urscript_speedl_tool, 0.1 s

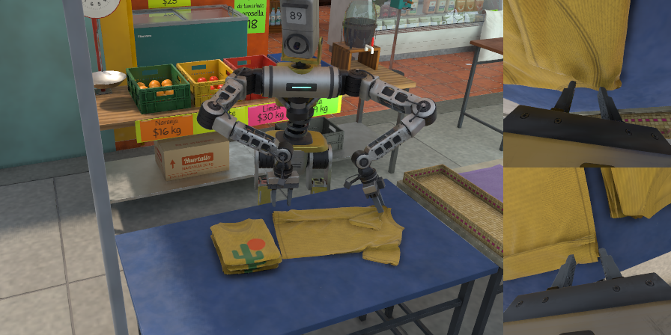R 129 1001 1554, 0 100 0, -99 0 -11, 44. L 515 1043 1606, 44 89 -14, 29 1 96, 42. Base. Camera 1091, 1 48 88, 100 -2 0

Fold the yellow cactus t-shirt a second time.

speedl(in_tool([0.065, -0.003, 0.001, 0.03, 0.07, 0.00]), a=5) # right
rq_move(152) # right
speedl(in_tool([-0.031, -0.067, -0.027, -0.05, 0.15, -0.43]), a=5) # left
rq_move(159) # left
set_base([0.000, 0.000, 0.00])
